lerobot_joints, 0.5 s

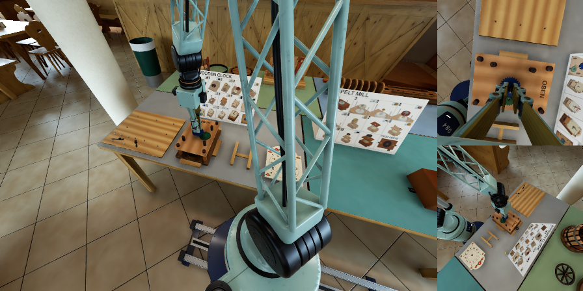R joints 1 23 127 0 30 -45, 595 -12 133, 0 0 -100, 69 -72 0, 12. Torso joints 36. Base. Head -30 50. Camera 46 172 671, 55 -32 -77, -50 -87 0
{"j1.pos": 1.3, "j2.pos": 22.7, "j3.pos": 127.4, "j4.pos": 0.4, "j5.pos": 29.9, "j6.pos": -45.1, "grip.pos": 7, "t1.pos": 36.4, "forward.pos": 0.0, "left.pos": 0.0, "turn_left.pos": 0.0, "pan.pos": -29.8, "tilt.pos": 50.5}

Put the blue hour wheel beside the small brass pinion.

{"j1.pos": 1.3, "j2.pos": 23.7, "j3.pos": 128.0, "j4.pos": 0.3, "j5.pos": 28.1, "j6.pos": -45.2, "grip.pos": 4, "t1.pos": 36.4, "forward.pos": 0.0, "left.pos": 0.0, "turn_left.pos": 0.0, "pan.pos": -29.8, "tilt.pos": 50.5}
